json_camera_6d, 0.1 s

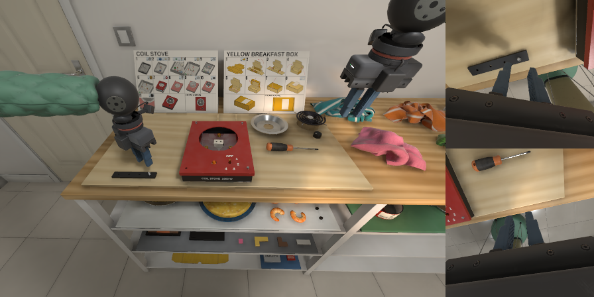R 309 -90 425, 0 65 76, 100 1 -2, 21. L -244 35 551, 0 75 66, 86 34 -39, 29. Base. Camera 476, 0 -75 -66
{"right": {"position": [0.309, -0.090, 0.425], "rotation": [0.019, -0.757, 0.653, 1.000, 0.012, -0.015], "gripper": 0.021}, "left": {"position": [-0.244, 0.035, 0.551], "rotation": [0.515, -0.564, 0.646, 0.857, 0.339, -0.388], "gripper": 0.029}, "base": [0.000, 0.000, 0.000]}

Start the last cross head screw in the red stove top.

{"right": {"position": [0.309, -0.090, 0.425], "rotation": [0.019, -0.757, 0.653, 1.000, 0.011, -0.016], "gripper": 0.021}, "left": {"position": [-0.244, 0.055, 0.567], "rotation": [0.515, -0.563, 0.646, 0.857, 0.338, -0.388], "gripper": 0.029}, "base": [0.000, 0.000, 0.000]}
